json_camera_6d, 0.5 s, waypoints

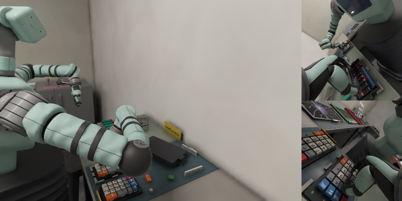R -171 251 733, 3 96 28, -86 17 -47, 15, tips 15 19 91, 14 57 92, 6 37 56. L -409 29 1014, -2 95 30, -55 -26 79, 17, tips 14 -19 91, 14 -60 92, 5 -37 62. Base. Camera 1297, 2 -95 -30
{"right": {"position": [-0.171, 0.251, 0.733], "rotation": [0.501, 0.225, -0.835, -0.865, 0.166, -0.474], "gripper": 0.015, "thumb": [0.015, 0.019, 0.091], "index": [0.014, 0.057, 0.092], "middle": [0.006, 0.037, 0.056]}, "left": {"position": [-0.409, 0.029, 1.014], "rotation": [-0.833, 0.150, -0.533, -0.553, -0.265, 0.790], "gripper": 0.017, "thumb": [0.014, -0.019, 0.091], "index": [0.014, -0.060, 0.092], "middle": [0.005, -0.037, 0.062]}, "base": [0.000, 0.000, 0.000]}

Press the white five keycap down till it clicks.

{"right": {"position": [-0.157, 0.256, 0.743], "rotation": [0.495, 0.137, -0.858, -0.859, 0.224, -0.460], "gripper": 0.017, "thumb": [0.014, 0.018, 0.091], "index": [0.014, 0.059, 0.092], "middle": [0.006, 0.037, 0.063]}, "left": {"position": [-0.409, 0.029, 1.014], "rotation": [-0.833, 0.150, -0.532, -0.553, -0.264, 0.790], "gripper": 0.017, "thumb": [0.014, -0.019, 0.091], "index": [0.013, -0.060, 0.092], "middle": [0.005, -0.037, 0.062]}, "base": [0.000, 0.000, 0.000]}
